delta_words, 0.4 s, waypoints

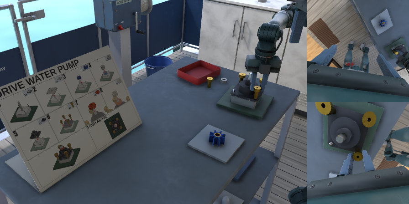R 389 546 984, 0 100 0, 100 0 -8, 26. L 335 242 614, 0 100 0, -9 0 100, 110. Base. Camera 1510, 0 53 85, 100 -1 0

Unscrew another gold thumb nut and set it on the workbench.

R right 0 ccw 13 close 10 B500500500
